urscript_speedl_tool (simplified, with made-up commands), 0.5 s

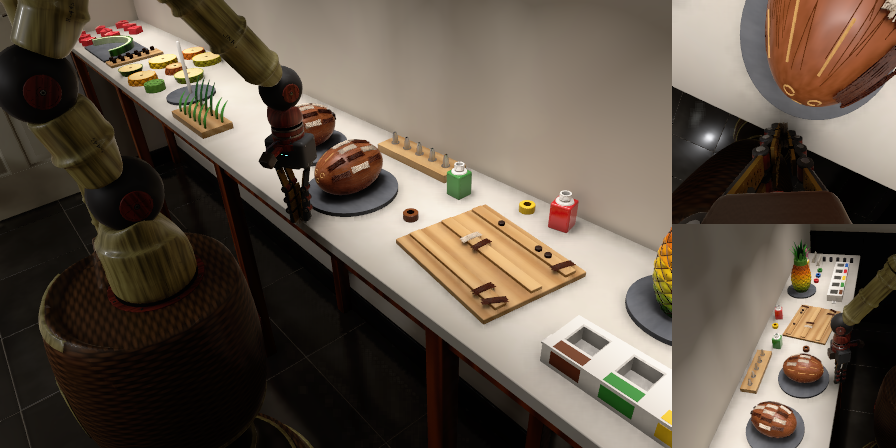R -142 639 1019, 0 100 1, 90 0 -44, 11. Base. Camera 1510, -6 55 83, 99 11 0

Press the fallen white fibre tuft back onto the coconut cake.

speedl(in_tool([0.023, 0.006, -0.087, -0.07, 0.17, 0.23]), a=5)
rq_move(239)
set_base([0.000, 0.000, 0.000])
